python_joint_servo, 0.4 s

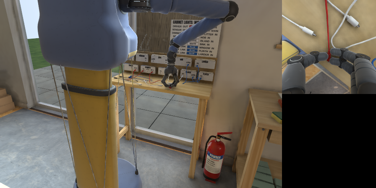R joints 85 56 -125 123 -60 -21 -158, 495 -337 860, -4 -2 -100, 64 -77 -1, 4, tips 0 -14 158, 15 12 160, -15 13 160. Torso joints 880. Camera -963 -661 1377, 86 34 -37, 38 -93 1
arm.servo_j([1.488, 0.977, -2.173, 2.145, -1.043, -0.367, -2.755])
arm.gripper.move(0.004)
arm.move_thumb(0.000, -0.014, 0.158)
arm.move_index(0.015, 0.012, 0.160)
arm.move_middle(-0.015, 0.013, 0.160)
torso.move(0.880)

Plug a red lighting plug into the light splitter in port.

arm.servo_j([1.488, 0.986, -2.175, 2.143, -1.039, -0.365, -2.780])
arm.gripper.move(0.003)
arm.move_thumb(0.000, -0.013, 0.159)
arm.move_middle(-0.015, 0.012, 0.160)
